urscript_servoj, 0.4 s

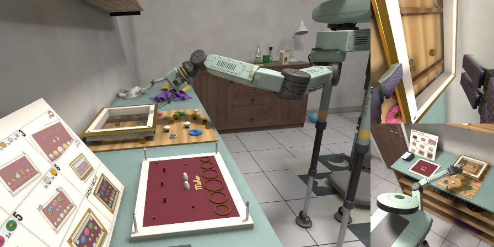R joints -46 91 78 88 -54 -60 46, 987 10 141, 82 -5 -57, 56 -7 82, 80. Torso joints 571. Base. Camera 934 1009 383, -7 -93 -35, -99 9 -5
servoj([-0.7971, 1.5893, 1.3589, 1.5363, -0.9342, -1.0409, 0.8108])
rq_move(85)
set_torso([0.571])
set_base([0.000, 0.000, 0.0000])

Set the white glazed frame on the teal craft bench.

servoj([-0.7513, 1.6314, 1.3590, 1.4512, -1.0928, -1.1853, 0.8268])
